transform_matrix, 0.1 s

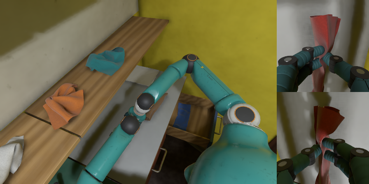R 522 -103 921, 40 4 -91, -91 -8 -40, 0, tips 0 -10 146, 12 7 147, -12 7 147. L 514 25 925, 42 3 -91, 90 9 42, 0, tips 0 7 146, 12 -5 148, -12 -6 147. Base. Camera 167 262 1659, 43 -55 -71, -83 -55 -7
right matrix: 0.092 -0.911 0.402 0.522 -0.996 -0.083 0.040 -0.103 -0.003 -0.404 -0.915 0.921; gripper: 0.000; thumb: 0.000 -0.010 0.146; index: 0.012 0.007 0.147; middle: -0.012 0.007 0.147
left matrix: -0.093 0.901 0.423 0.514 0.996 0.086 0.035 0.025 -0.005 0.425 -0.905 0.925; gripper: 0.000; thumb: 0.000 0.007 0.146; index: 0.012 -0.005 0.148; middle: -0.012 -0.006 0.147
base: 0.000 0.000 0.000

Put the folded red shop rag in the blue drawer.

right matrix: 0.091 -0.912 0.399 0.502 -0.996 -0.083 0.038 -0.112 -0.001 -0.401 -0.916 0.923; thumb: 0.000 0.002 0.140; index: 0.012 -0.004 0.142; middle: -0.012 -0.002 0.143
left matrix: -0.102 0.905 0.412 0.494 0.995 0.094 0.039 0.016 -0.003 0.414 -0.910 0.927; thumb: 0.000 -0.005 0.140; index: 0.012 0.006 0.143; middle: -0.012 0.003 0.143
base: 0.000 0.000 -0.001
